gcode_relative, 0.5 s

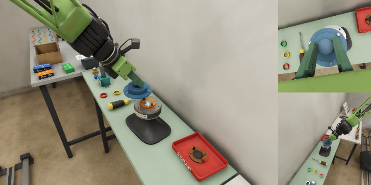R 984 -74 214, 50 -37 -78, -60 -80 0, 34. Base. Camera 504 -286 530, 75 33 -57, 39 -92 -2

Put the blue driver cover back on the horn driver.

G91 G1 X-29.8 Y1.9 Z-21.2 A0.4 B0.0 C1.8 S24.1
